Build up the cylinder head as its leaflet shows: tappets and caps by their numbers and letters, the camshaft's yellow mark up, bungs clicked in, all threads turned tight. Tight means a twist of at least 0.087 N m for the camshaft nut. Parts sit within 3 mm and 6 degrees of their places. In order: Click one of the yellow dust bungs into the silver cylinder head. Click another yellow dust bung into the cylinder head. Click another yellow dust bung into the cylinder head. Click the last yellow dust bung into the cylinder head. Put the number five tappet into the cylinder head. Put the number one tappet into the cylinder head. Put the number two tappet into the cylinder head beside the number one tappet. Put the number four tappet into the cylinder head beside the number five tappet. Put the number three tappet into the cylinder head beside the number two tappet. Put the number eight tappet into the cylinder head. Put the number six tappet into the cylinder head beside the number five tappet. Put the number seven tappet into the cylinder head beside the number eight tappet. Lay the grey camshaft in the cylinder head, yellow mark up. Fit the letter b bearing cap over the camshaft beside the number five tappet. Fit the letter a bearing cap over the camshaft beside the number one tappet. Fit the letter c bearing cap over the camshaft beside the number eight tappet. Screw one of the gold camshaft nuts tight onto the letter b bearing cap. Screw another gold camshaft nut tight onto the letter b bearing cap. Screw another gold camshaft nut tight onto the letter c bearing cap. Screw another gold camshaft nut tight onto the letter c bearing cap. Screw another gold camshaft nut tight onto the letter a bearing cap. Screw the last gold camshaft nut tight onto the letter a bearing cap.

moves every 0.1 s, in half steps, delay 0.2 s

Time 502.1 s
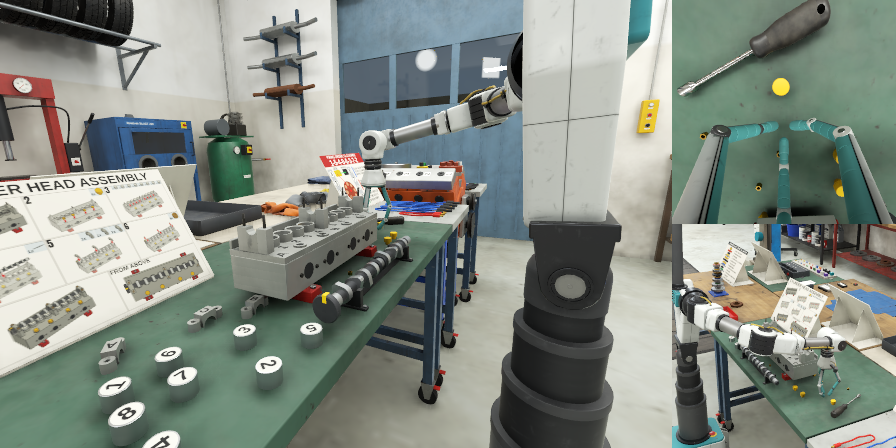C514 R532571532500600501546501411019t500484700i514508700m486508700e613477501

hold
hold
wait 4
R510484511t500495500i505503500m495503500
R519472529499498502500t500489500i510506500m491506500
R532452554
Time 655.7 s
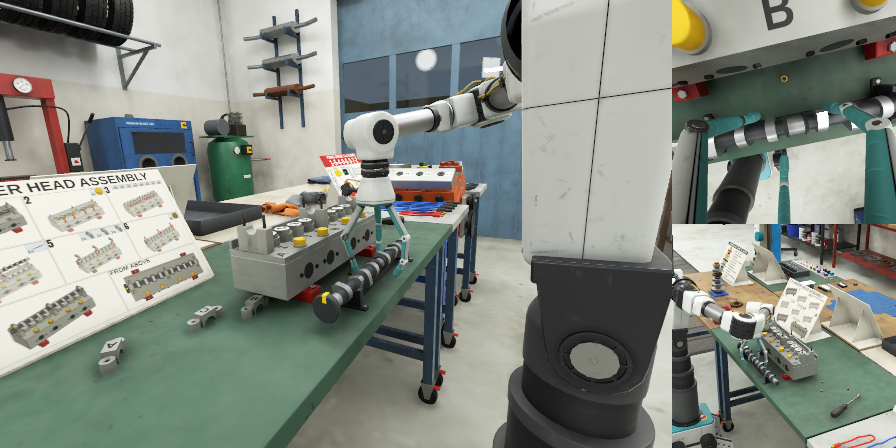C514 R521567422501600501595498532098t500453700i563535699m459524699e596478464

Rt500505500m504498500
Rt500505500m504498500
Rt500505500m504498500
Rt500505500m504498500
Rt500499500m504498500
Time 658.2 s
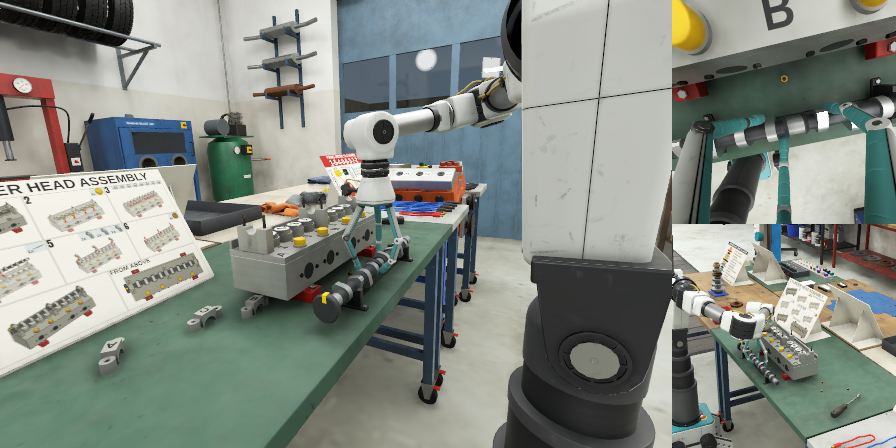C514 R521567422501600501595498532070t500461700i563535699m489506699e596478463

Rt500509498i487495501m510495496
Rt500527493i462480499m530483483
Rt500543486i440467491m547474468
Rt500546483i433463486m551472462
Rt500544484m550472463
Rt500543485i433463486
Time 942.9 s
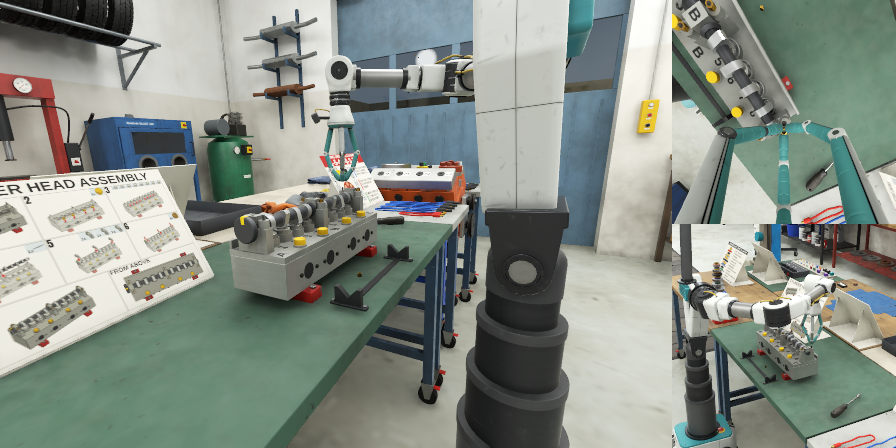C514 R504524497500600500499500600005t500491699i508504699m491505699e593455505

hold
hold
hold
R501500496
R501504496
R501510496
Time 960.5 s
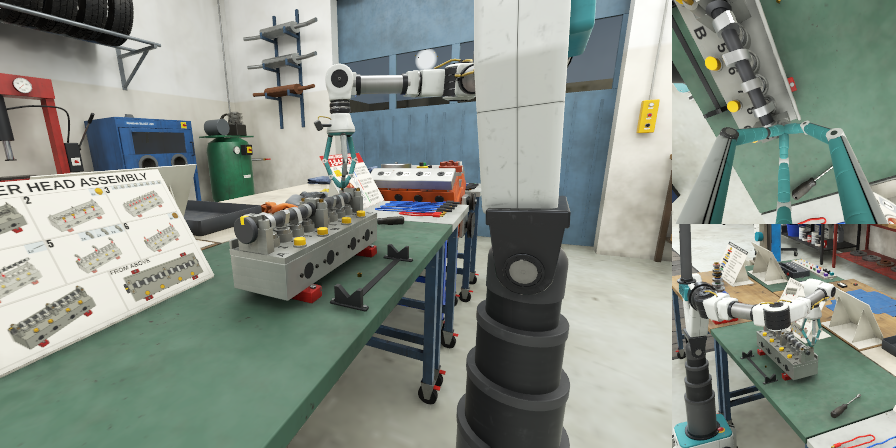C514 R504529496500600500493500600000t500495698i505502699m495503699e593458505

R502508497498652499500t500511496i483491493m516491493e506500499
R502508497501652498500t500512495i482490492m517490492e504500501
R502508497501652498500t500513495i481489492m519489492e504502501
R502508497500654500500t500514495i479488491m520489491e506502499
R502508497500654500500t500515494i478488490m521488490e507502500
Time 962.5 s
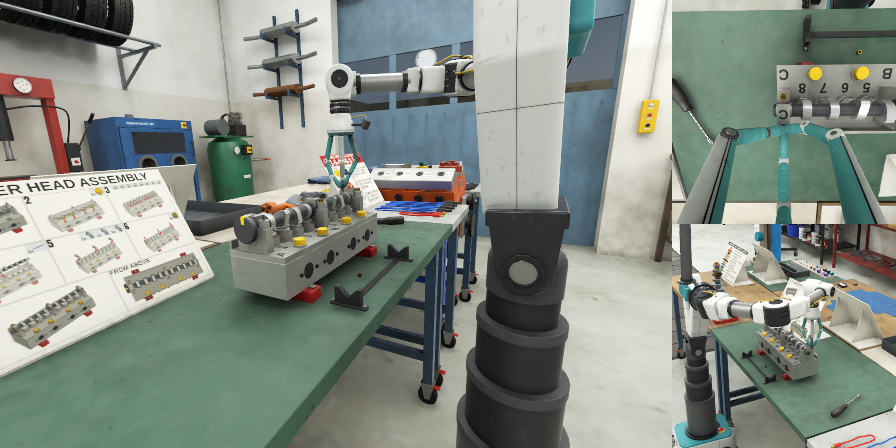C514 R504529496500600501412500453000t500496698i505503699m495503699e593455505

hold
R504494498500500500500m521488490e506496499
R504484498500492500500t500510496i484491493m516491493e504490498
R502482497500452500500t500501500i495497498m505497498
R502484497500406500500t500494501i503501500m497501500
R502492497500372500500i505502501m495502501
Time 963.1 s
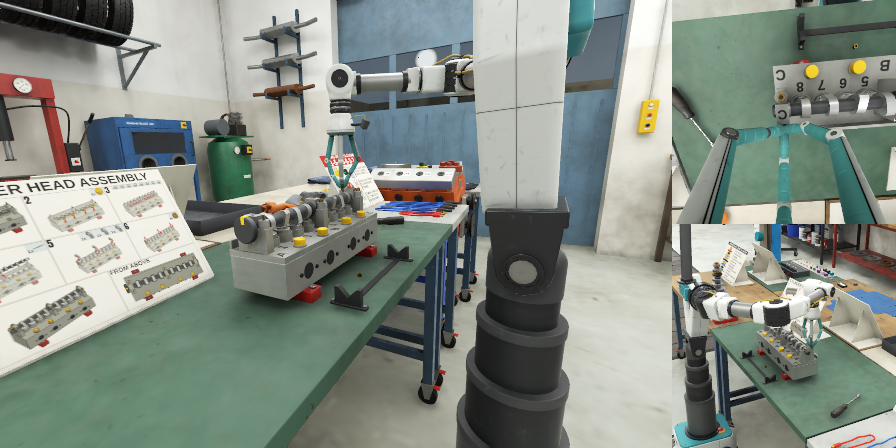C514 R504529496500600501410500456000t500496698i505503699m495504699e593455504

R501498498501360498500t500496501
R499498497500358500500i502501500e504506501
R501496496500356500500
R501496496500356500500
R501498496502356501500e503502499
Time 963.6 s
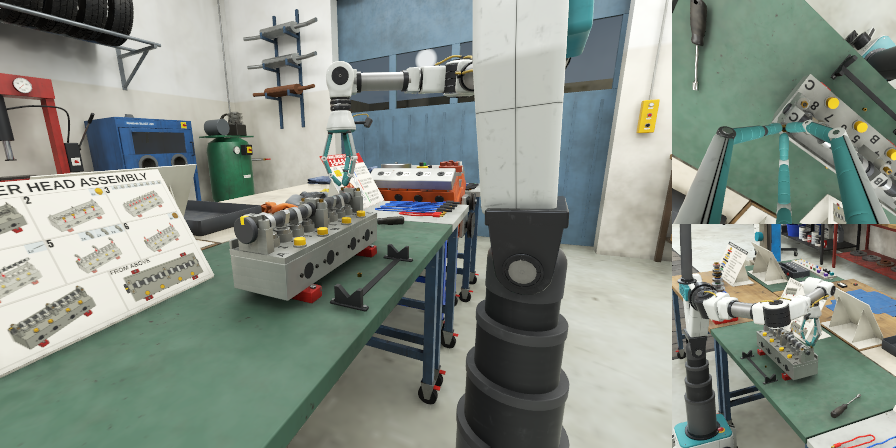C514 R505527497500600500474500404008t500490700i509505700m491505700e593455505

R499498497502356501500
R499498497502356501500
R501498498500356500500
R501498498500356500500e504508501
R501498498500356500500
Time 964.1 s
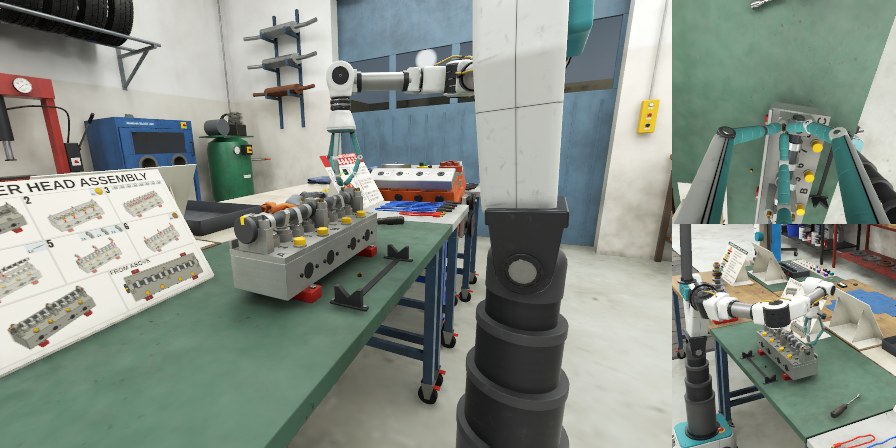C514 R504527496499600500572500430008t500490700i509505699m491505700e593456505

R501496496500356500500
R501496496500356500500e500504500
R499498497500356500500
R501498498500356500500
R502500497500356500500e503504499
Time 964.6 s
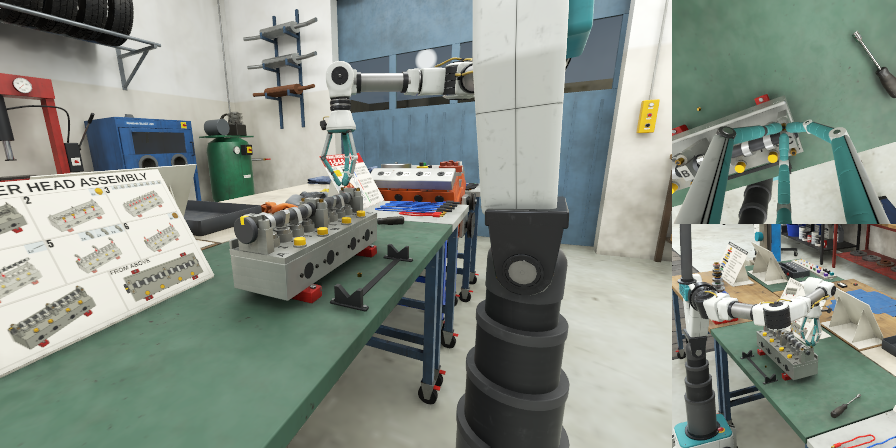C514 R504527496500600499596500529008t500490700i509505699m491505700e593457505

R502506497500356500500
R499514497502364501500
R499514497500404500500
R499508497500450500500
hold
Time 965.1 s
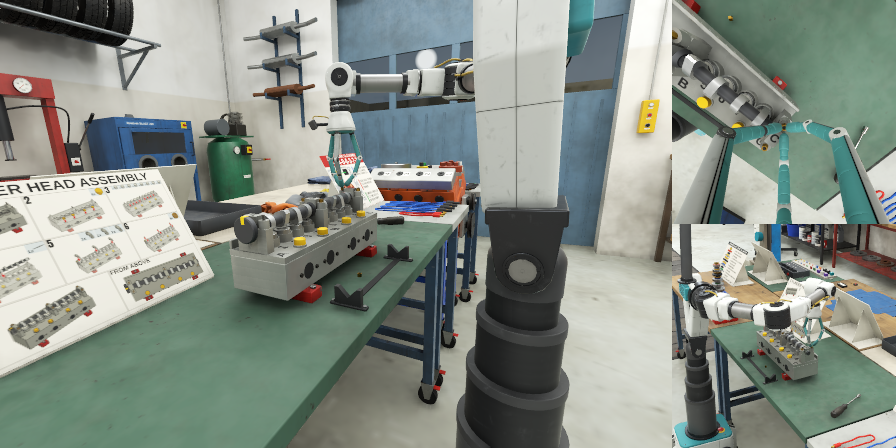C514 R505528496501600500522500598008t500490700i509505699m491505700e593457505

hold
hold
R502506497t500503500i498499500m502501501
R502508497t500505500i496498500m504499500
Rt500505500
R499508497500508500500t500499500i500501500
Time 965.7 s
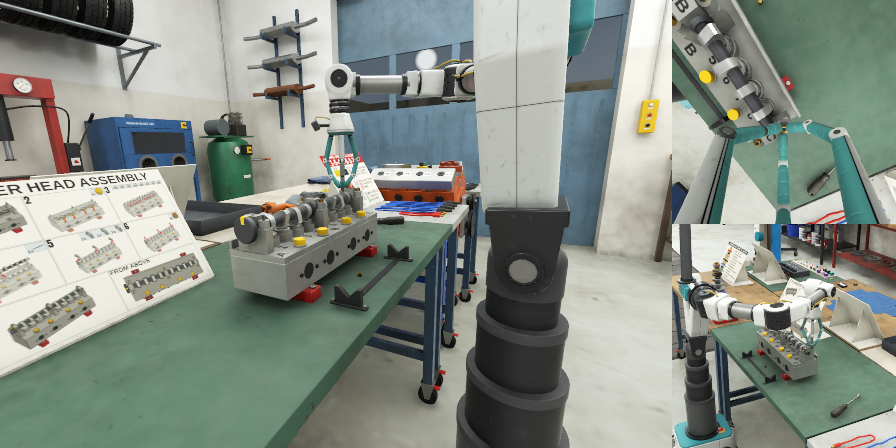C514 R504529496501600500499500600006t500491699i509505699m491504699e592458505

R501506498500548500500t500501499i499499499m500501500
R503506499500594500500t500508497i491494496m508496497e507498500
R503506499500630500500m507495497
R501504498500642500500i491496497
R502506497500646500500t500507498i491495497m507495497
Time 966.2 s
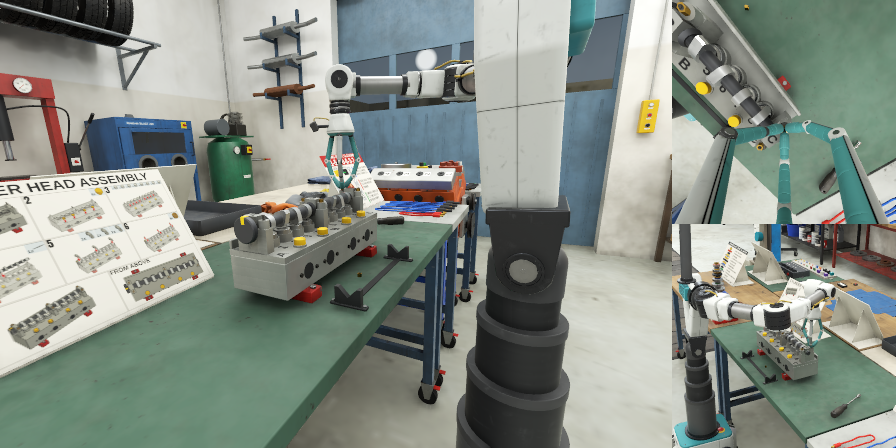C514 R504529496500600499521500598002t500493699i507504699m494504699e592458505

R502506497500648500500t500508497i489494496m509494496
R504506498500648500500t500509497i488494496m510493496
R504506498500648500500t500510497i487493495m512492495
R504506498498646499500t500511496i485492494m513492494
R502506497498646499500t500512495i484491493m515491493
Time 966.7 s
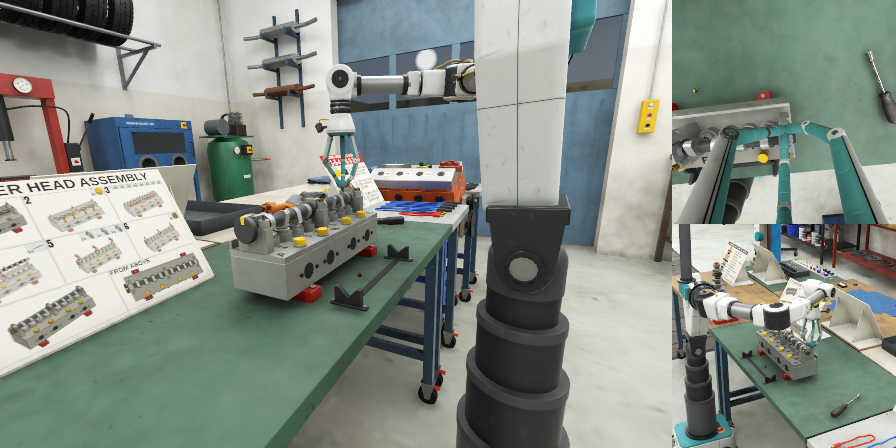C514 R504529496499600500595501530000t500496698i506503698m495504698e593458505

R502506497498648499500t500513495i483491493m516490493
R502506497501648498500t500514494i482490492m517490492
R502506497501648498500t500515494i480489491m519489491
R502506497500646500500t500516493i480488490m520489490
R502506497498646499500i480488490
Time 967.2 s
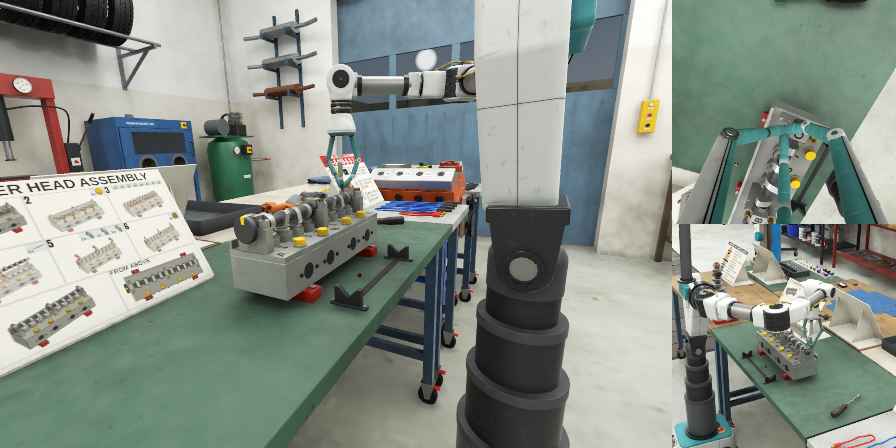C514 R504529496499600500572501431000t500496698i505503698m495503698e593459505

R502506497498646499500
R502506497498648499500
R502506497500648500500
R502506497500648500500
R502506497500640500500
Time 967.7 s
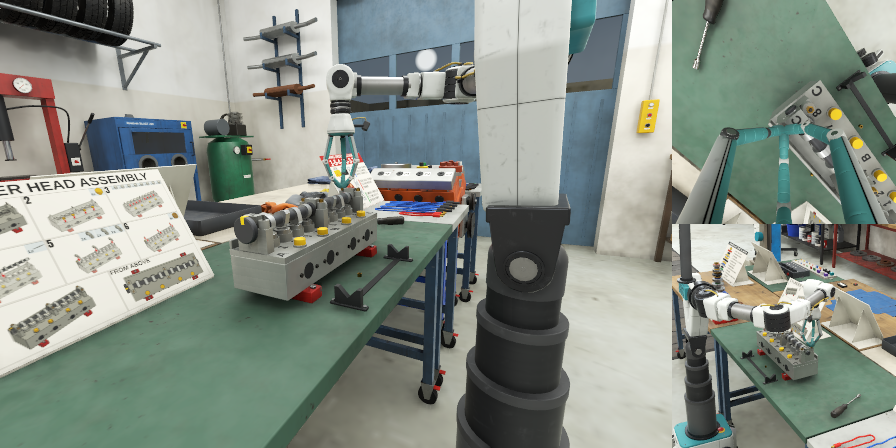C514 R504529496499600500474500403000t500496698i505503698m495503698e593460505

R501506498498600499500
hold
hold
R502504497501506498500
hold
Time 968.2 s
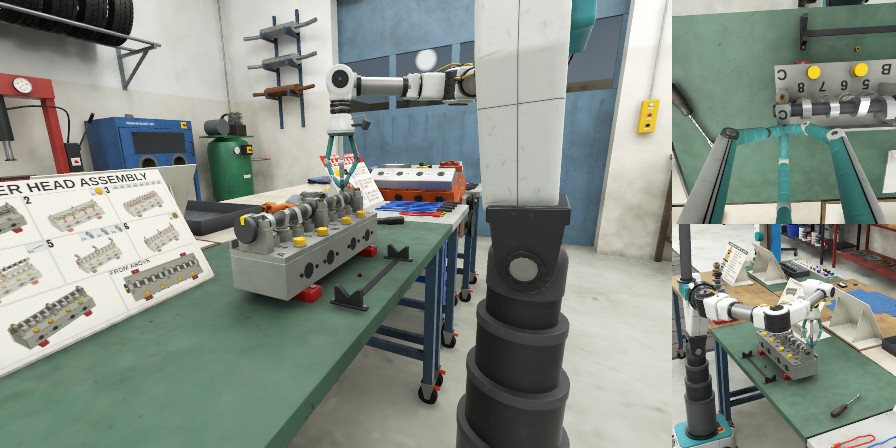C514 R504529496500600500411500455000t500496698i505504698m495503698e593461505

hold
hold
R502492497500500500500t500516494
R502482497500492500500t500511496i486491494m515492494
R502480497500452500500t500501499i496497498m504497498
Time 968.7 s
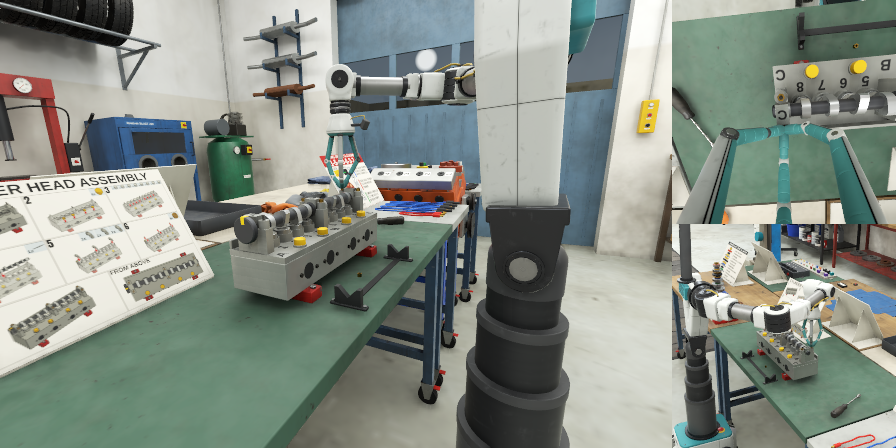C514 R504529496500600501410500457000t500496698i505504698m495503698e593461505

R502482497500406500500t500494501i503501501m497501501
R502492497500374500500t500494501i504502501m495501501
R499498497500360500500
R499498497500358500500e507500500
R499498497500356500500i501500500
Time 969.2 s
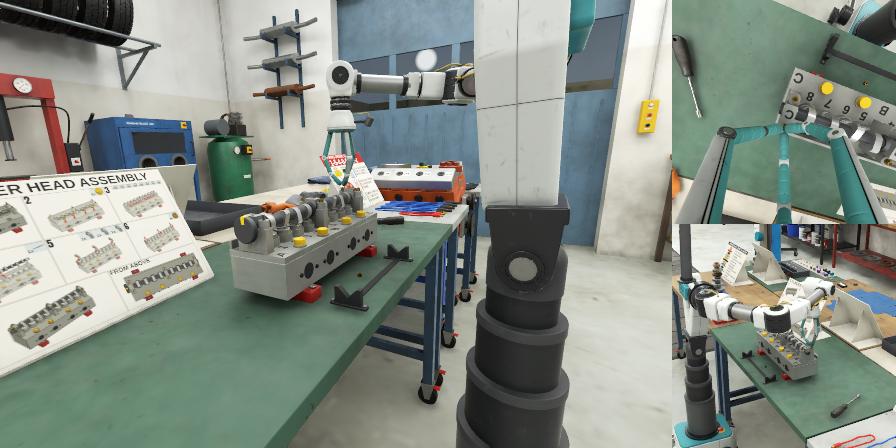C514 R505527496500600500445500417005t500491699i508505699m492504699e593461505

R499496497500356500500
R501498496500356500500
R501498498502356501500
R502498497502356501500e507500500
R502498497502356501500
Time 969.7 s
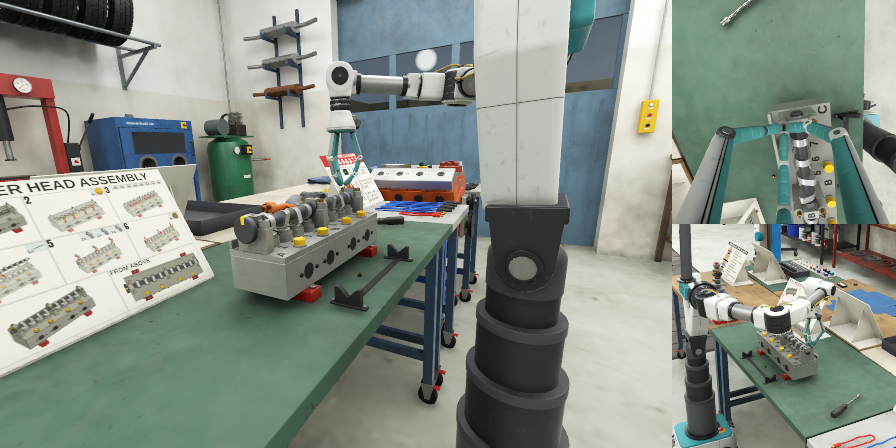C514 R504527496500600500546500411007t500490699i509505699m491505699e593461505

R501498496500356500500
R499496497500356500500
R499496497500356500500
R501496498500356500500e500500500
R501498498500356500500
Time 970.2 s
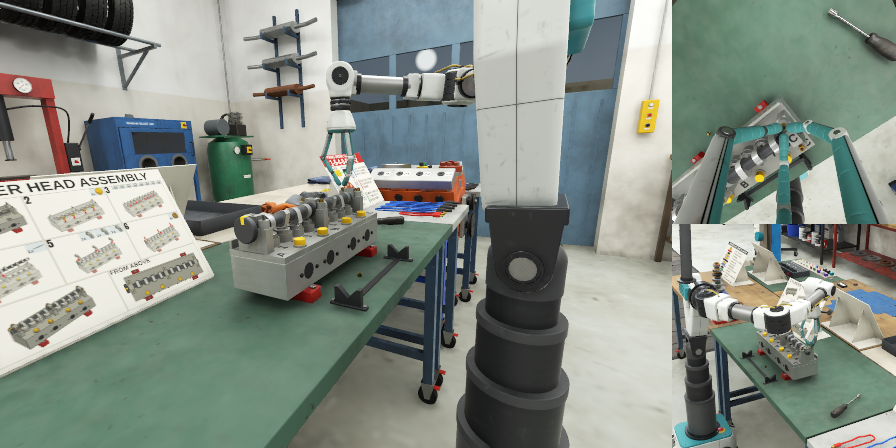C514 R504527496500600499600500497007t500490699i509505699m491505699e593461505

R499498497500356500500
R501500496500356500500
R501506496500356500500e500504500
R502514497500364500500
R499512497500404500500
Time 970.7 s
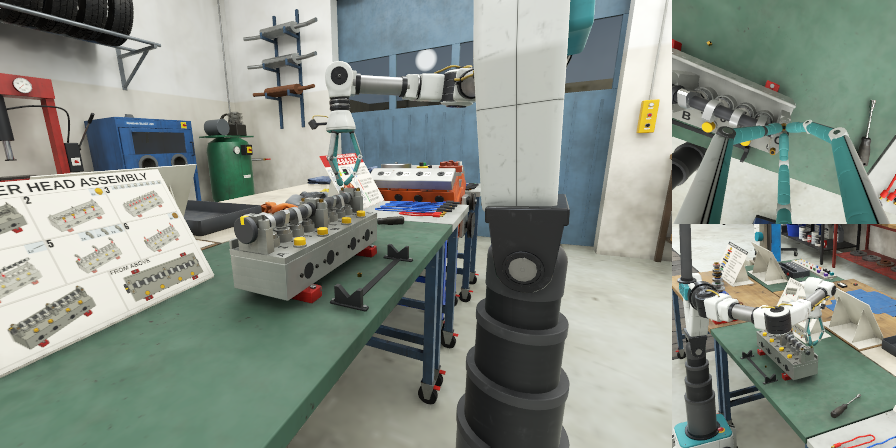C514 R505527496501600499551500586007t500490699i509505699m491505699e592462505

R501508498500450500500
hold
Rm500502501
Rt500499501
Rt500501501i498499500m501501501
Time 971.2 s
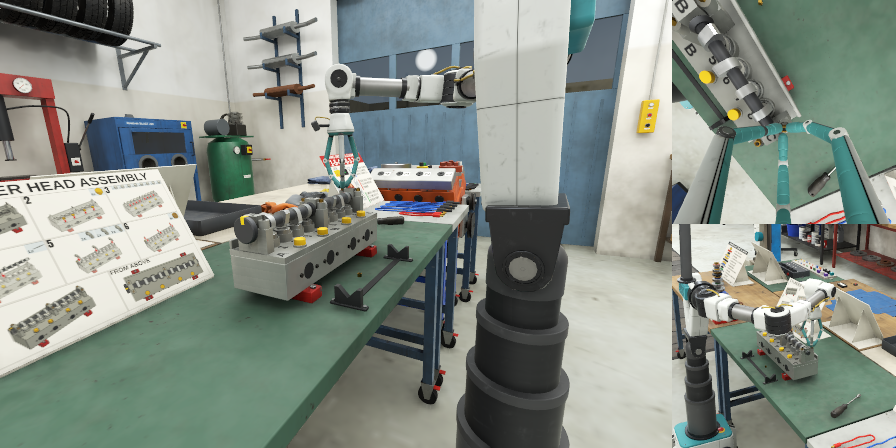C514 R504529496501600499500501600007t500491699i509505699m491504699e592462505

R501504498t500504500i496498500m503500501
R501508498t500505500
Rt500505500i496498500m504499501
R499508497500508500500t500504500i495497500
R501508498500548500500m505497500
R501508498500594500500t500506497i492494496m509495496
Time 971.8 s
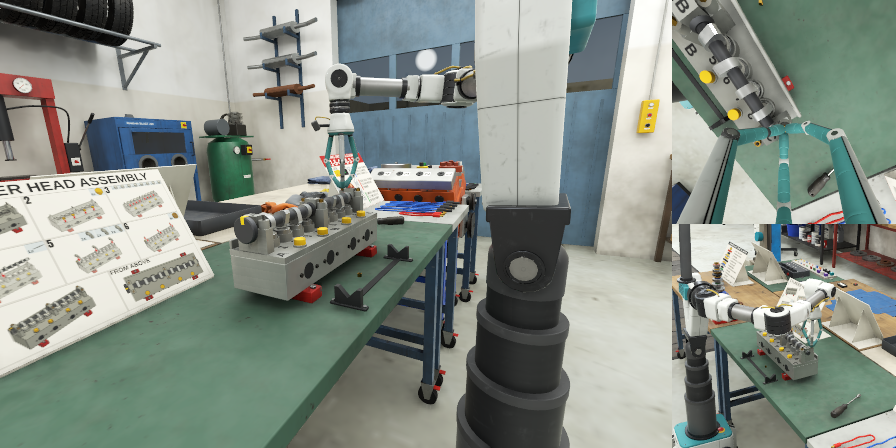C514 R504529496501600499500501600000t500496699i506504700m493504700e592462505

R504510498500628500500t500508497i489493495m512493495e510500499
R502510497500642500500t500510496i487492494m513492494
R502508497500646500500t500511496i487492494m513492494
R502508497500648500500t500512496i485491494m514491494
R503508499498648499500t500513495i484490493m516490493
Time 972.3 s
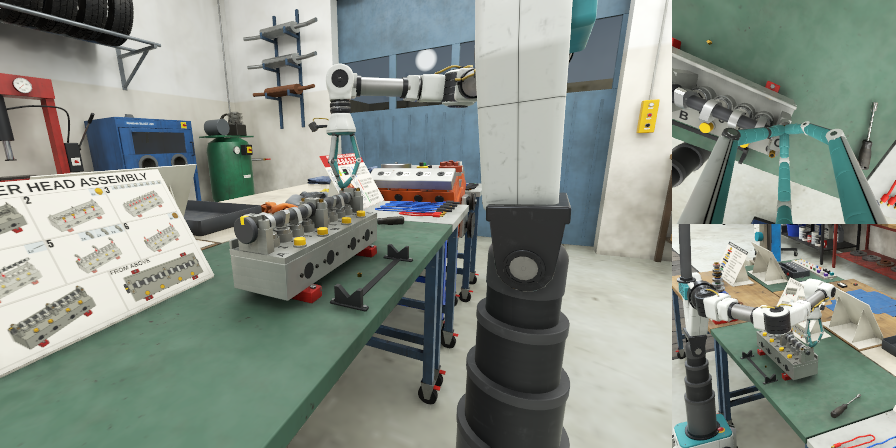C514 R504529496499600499567501575000t500496699i505504699m495503699e593462505

R504508498499648497500t500514495i483489492m517490492e504500501
R504508498499648497500t500515494i482488491m518489491e507498500
R502508497501646498500t500516494i480488491m520488491e504498501
R502508497500646500500t500517493i479487490m521487490e503502499
R504508498500646500500t500518493i478486489m522487489e503500499
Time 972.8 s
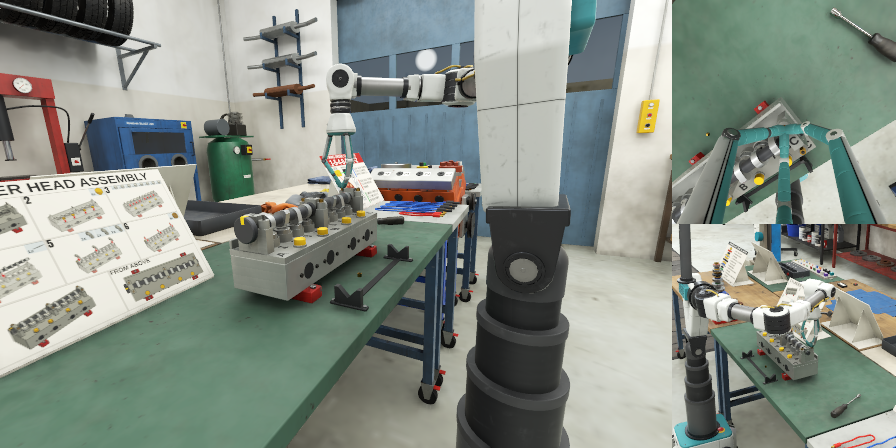C514 R504529496499600500597501477000t500496699i505504699m495503699e593462505

R502508497498648499500t500519492i477486488m523486488
R502508497498648499500
R502508497498648499500
R502508497500646500500
R502508497500646500500
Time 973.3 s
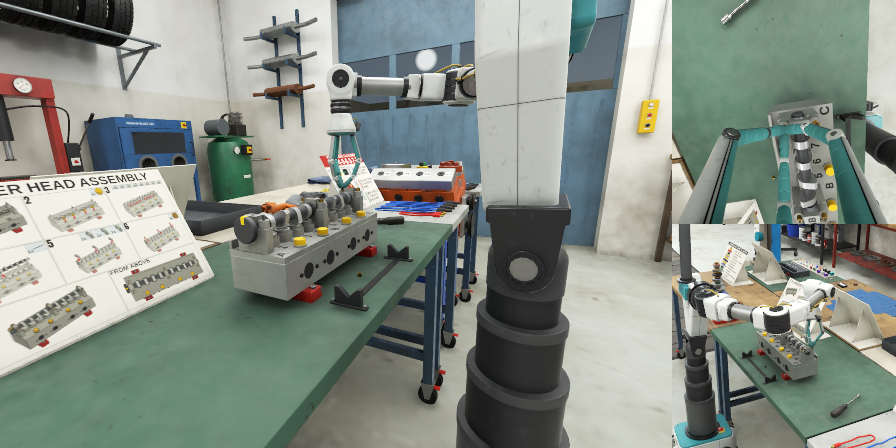C514 R504529496499600500527500404000t500496699i505504699m495503699e593461505

R502508497498646499500e500498500
R502508497498648499500
R502506497498640499500
R502506497501600498500i477486489
R502506497500554500500
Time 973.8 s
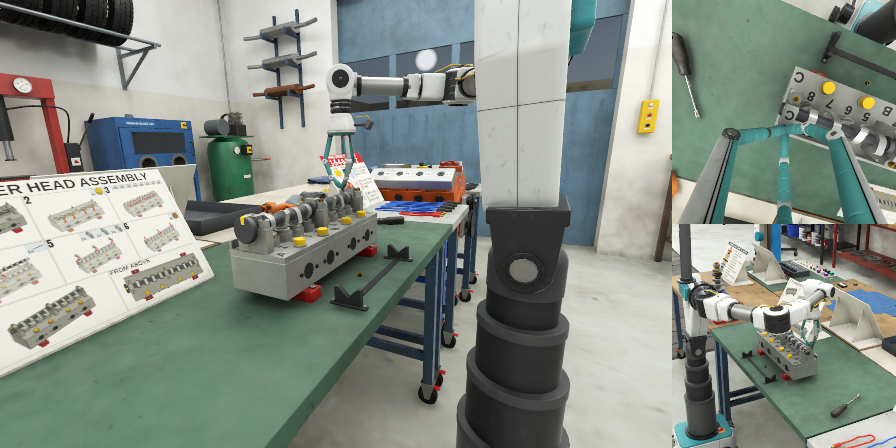C514 R504529497499600501429500430000t500496699i505504699m495503699e593461505

hold
hold
hold
R502494497499500497500m523486489
R502484497499490497500t500513495i483489492m517490492
R502482497501450498500t500502498i495495497m506496497
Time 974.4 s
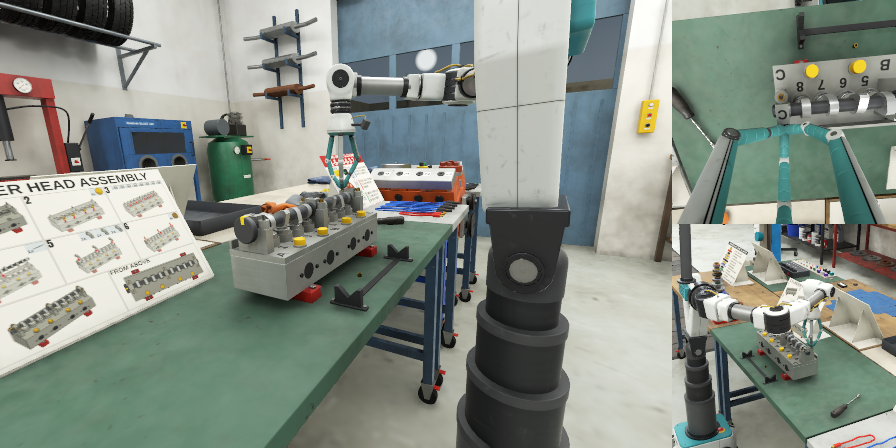C514 R504529496499600501410500457000t500496699i505504699m495503699e593461505

R501484496500404500500t500494501i503500500m498500500
R501492496500370500500t500494501i504501500m496501500e507500500
R499498497500356500500e503500499
R499498497500352500500
R502498497500350500500
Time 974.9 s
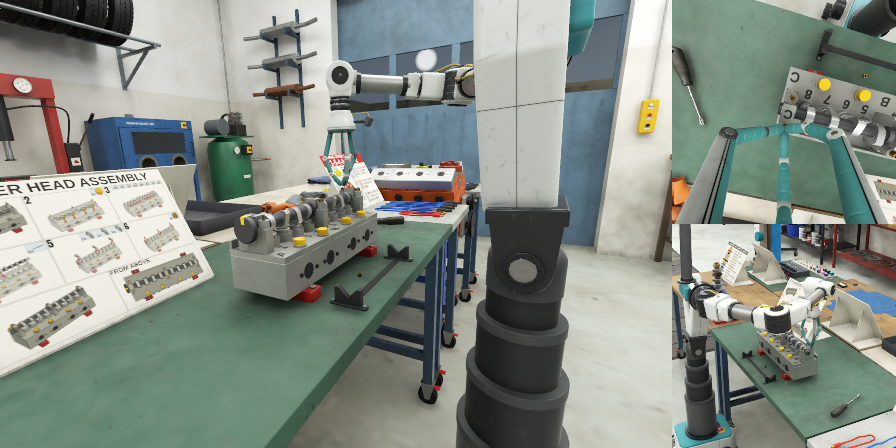C514 R505527496500600500437500422003t500492699i507504699m494504700e592461505

R502498497500350500500
R501498498502350501500e507504500
R499496497502350501500
R499496497500350500500
R499496497500350500500e500500500
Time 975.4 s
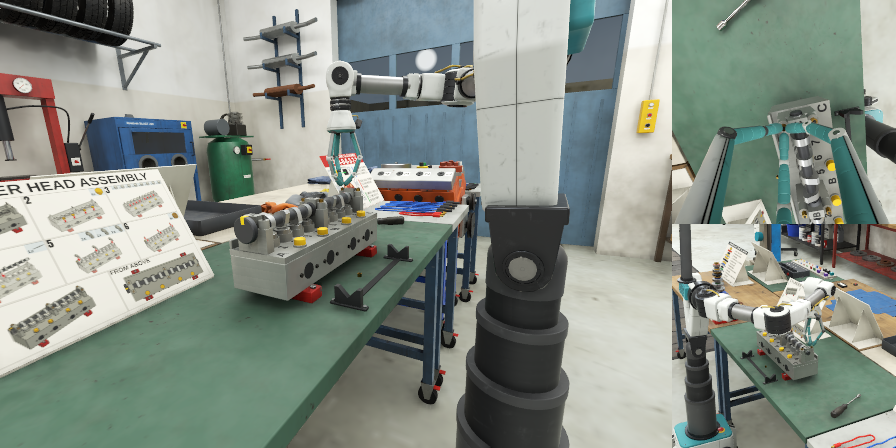C514 R505527496500600500541500409006t500491700i508505699m492505699e593462505

R501498498500352500500
R502498497500352500500
R501496496500350500500
R501498496500350500500e500502500
R499498497500350500500
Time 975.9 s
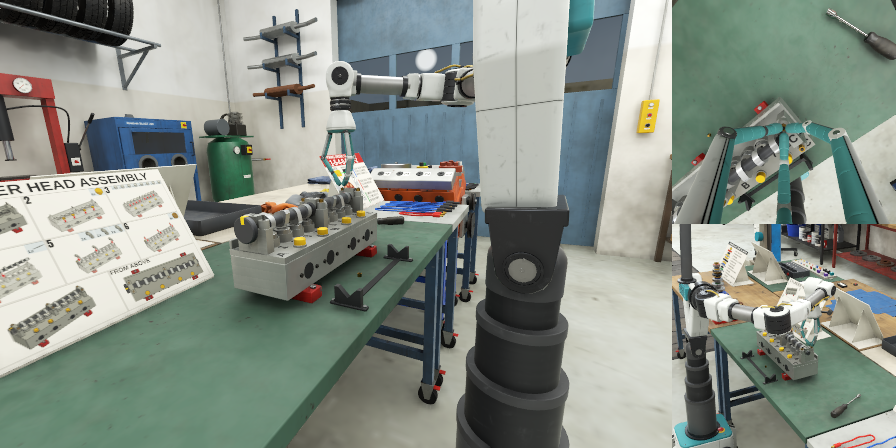C514 R505527497500600500600500496006t500491700i508505699m492505699e593462505

R501498498500350500500
R501498498500350500500
R501498496500352500500e503498499
R501498496500352500500
R501496496500350500500
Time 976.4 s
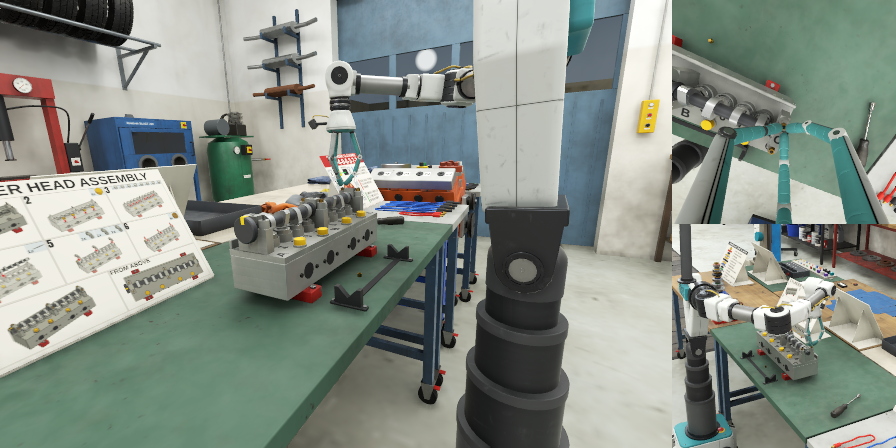C514 R505527497500600500548500588006t500491700i508505699m492505699e592462505

R499500497500350500500
R499504497500350500500
R499510497500360500500
R502514497500400500500
R501514498500446500500
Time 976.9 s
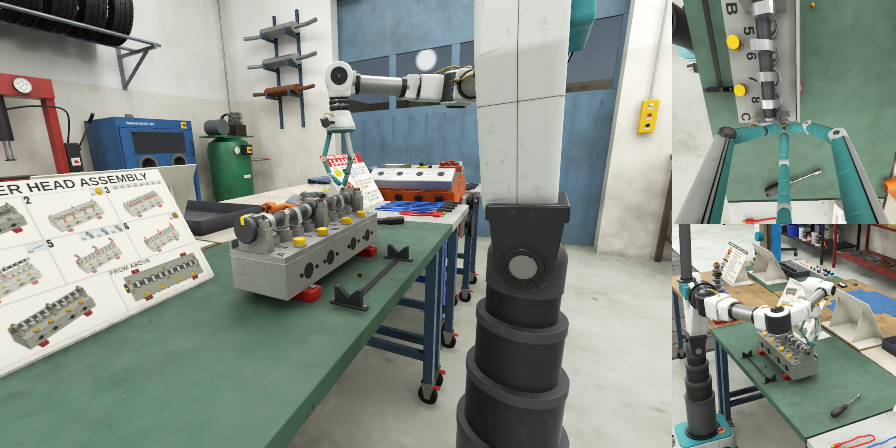C514 R504527497501600500443500582006t500491700i508505699m492505699e592462505

hold
hold
hold
hold
R501512498t500503501i497498500m504497500
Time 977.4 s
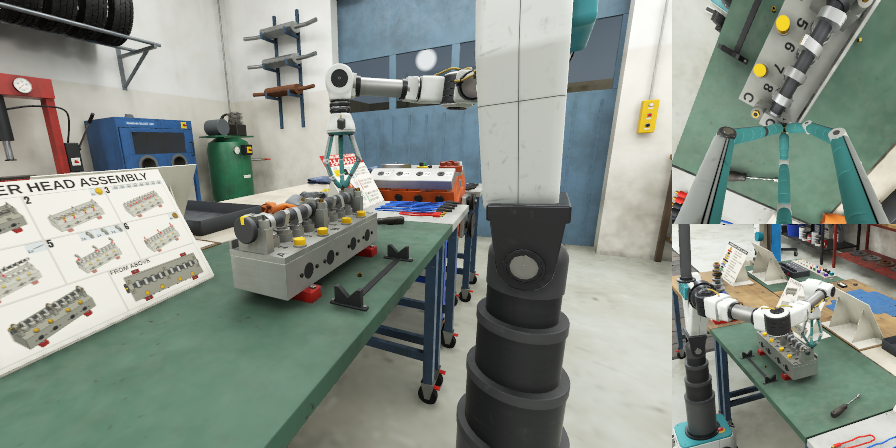C514 R504529496500600500413500549005t500492699i508505699m492505699e592464505

R501516498
Rt500503501i497498500m504497500
R500516500500508500500t500504500i496497500m500500499
R499518502500540500500t500504500m500499499e507500500
R499518502500576500500t500507497i490494495m511493495e507498500
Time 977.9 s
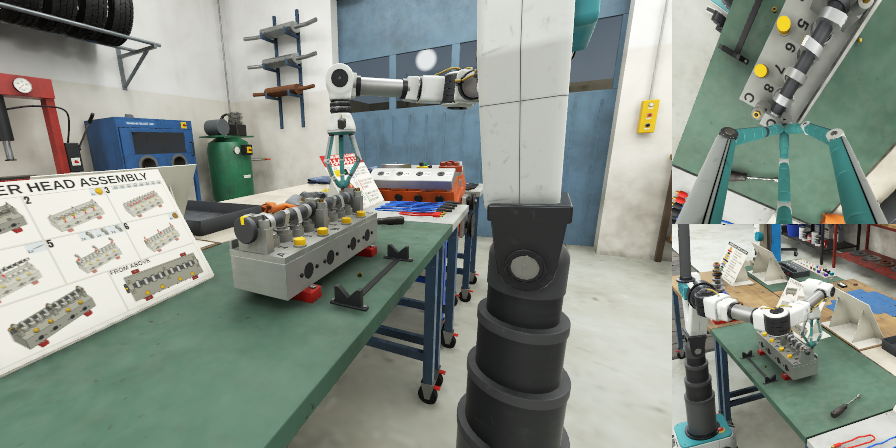C514 R505529496501600500413500549001t500493699i506504700m494504700e592464505

R502516501500604500500t500517492i477487488m525485488
R503514499501616498500t500528485i463480477m539479477
R504514498501618498500t500532483i459478474m543477474
R504514498499618497500
R504514498498618499500
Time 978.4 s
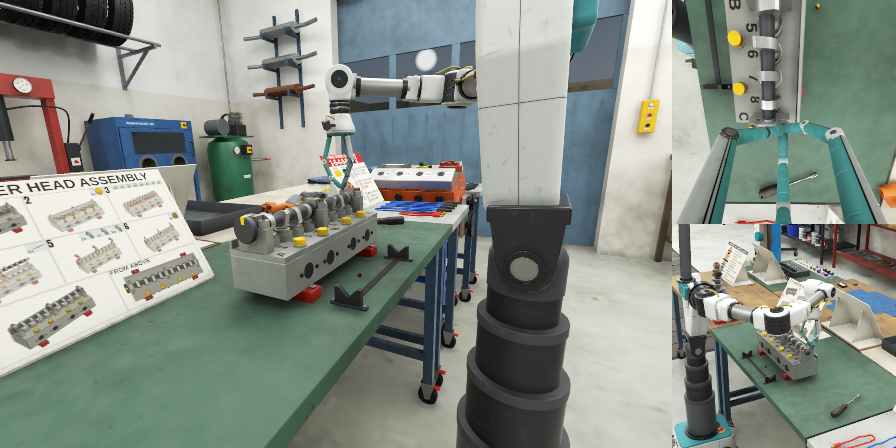C514 R504529496500600500455500590000t500496698i505501698m494502698e592463505

R504514498498620499500e507502500
R504514498500620500500e507500500
R504512498501620498500e507500500
R504512498500618500500e510504499
R504512498498612499500e507504500
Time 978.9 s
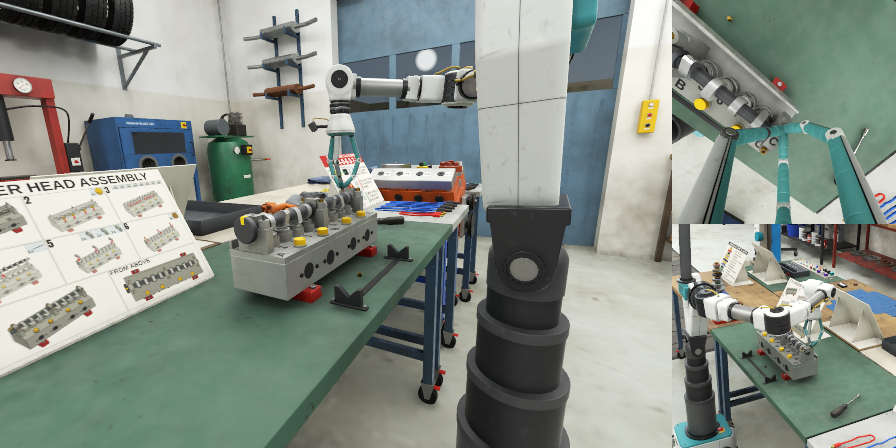C514 R504529497500600500539500592000t500496698i505501698m494502698e592463505

R504512498498580499500
hold
R502512497499516497500
hold
hold
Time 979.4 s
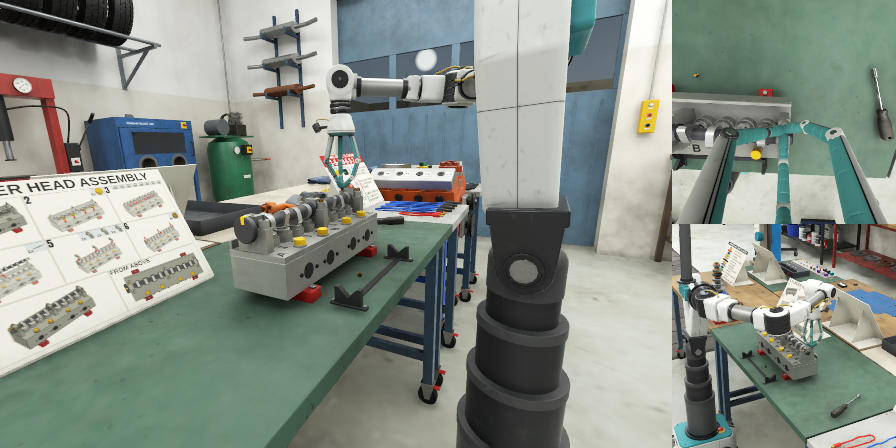C514 R504529497499600499584501554000t500496698i506501698m494502698e593463505

R502512497500530500500
R502512497500560500500
R502512497500582500500
R502512497498590499500
R502512497498590499500t500531484i458478474
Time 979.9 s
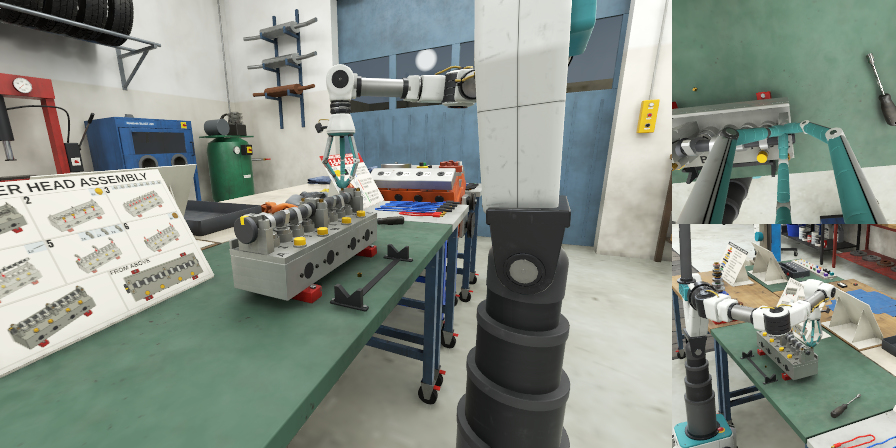C514 R504529497499600500593501536000t500496698i506501698m494502698e593463505

R502512497498590499500
R502512497500590500500e506498499
R502512497501592498500
R502512497501592498500
R502512497498586499500
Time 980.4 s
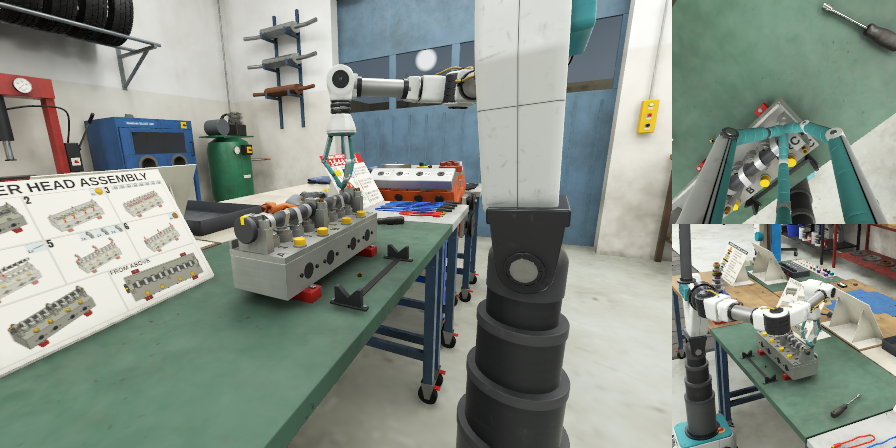C514 R504529497499600500596501472000t500496698i506501698m494502698e593463505

R502512497498562499500
hold
hold
hold
hold
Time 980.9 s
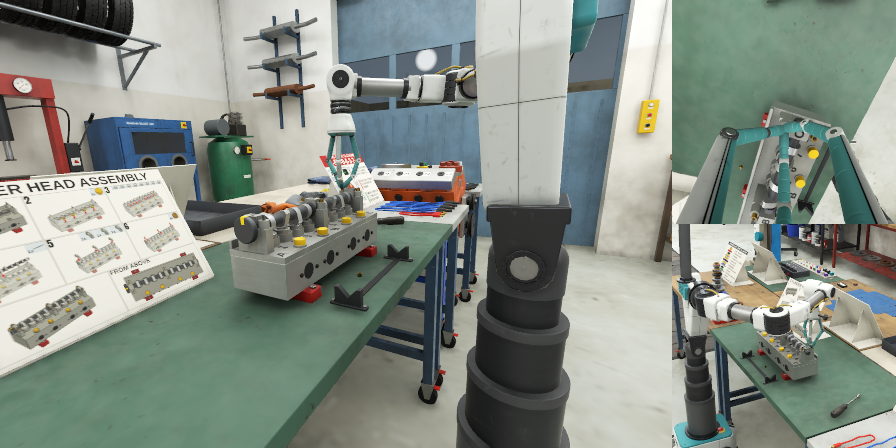C514 R504529496499600500574501433000t500496698i507500698m495503698e593462505

R502510497500500500500t500528486i461481477m538478477
R502506497t500513493i478491489m520488489
R502496497t500495500i499503499m499500499
R502486497501500498500t500488502i507508501m491505501
R501476498i509508502m490506502
R502472497500500500500i508505502
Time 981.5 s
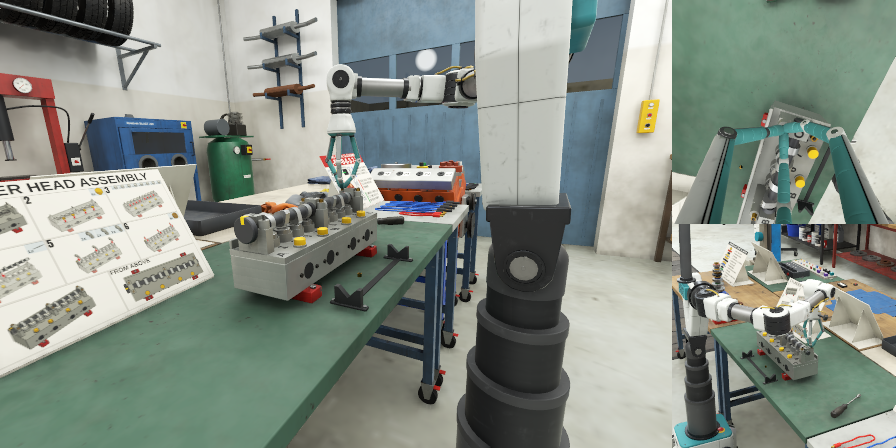C514 R504529496499600500574500433000t500494697i506502698m495503698e593463505

Rm497502500
hold
Rm501500500
R499496497
hold
R502496494
